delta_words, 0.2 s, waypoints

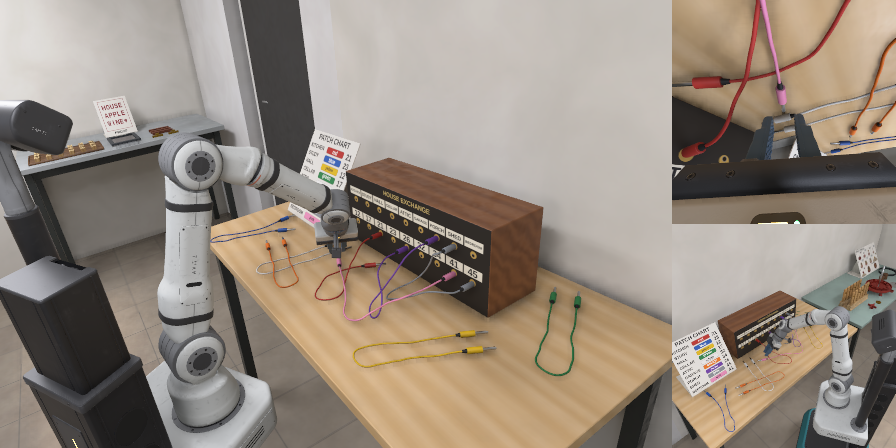R -62 616 1137, -6 82 58, -100 -1 -8, 24. Base. Camera 682, -5 43 90, 99 11 0

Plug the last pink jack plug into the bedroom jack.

R down 7 away 2 B500500500
